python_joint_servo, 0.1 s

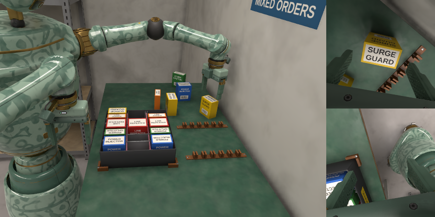R joints 97 24 -79 124 -133 125 105, 381 -60 127, 1 0 -100, -76 -64 0, 86. L joints -57 122 58 59 138 -99 92, 567 535 118, 0 0 -100, 90 -44 0, 91. Torso joints 229. Base. Camera 892 -378 558, -46 74 -49, 83 55 5
right.servo_j([1.700, 0.427, -1.376, 2.162, -2.327, 2.177, 1.835])
right.gripper.move(0.086)
left.servo_j([-1.001, 2.138, 1.005, 1.021, 2.403, -1.733, 1.597])
left.gripper.move(0.091)
torso.move(0.229)
base.move(0.000, 0.000, 0.000)

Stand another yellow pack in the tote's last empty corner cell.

left.servo_j([-1.017, 2.138, 1.003, 1.020, 2.394, -1.710, 1.586])
